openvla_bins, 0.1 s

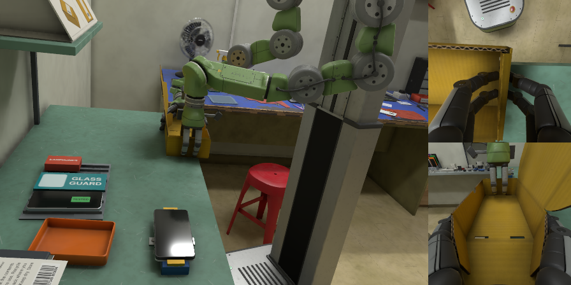R -112 -62 1348, 12 65 -75, -98 -6 -20, 126, tips 18 -79 144, 18 78 144, -18 78 145, -18 -78 144. L -81 26 1170, -14 92 37, 17 39 -90, 5, tips 18 15 144, 18 -7 142, -18 -7 142, -18 13 143. Base. Camera 1336, 13 -92 -38

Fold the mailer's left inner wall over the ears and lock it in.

128 128 128 128 128 128 255 128 128 128 128 128 128 128 128 128 128 128 128 127 125 125 131 129 130 11 128 130 128 128 126 128 128 126 128 128 130 128 128 128 128
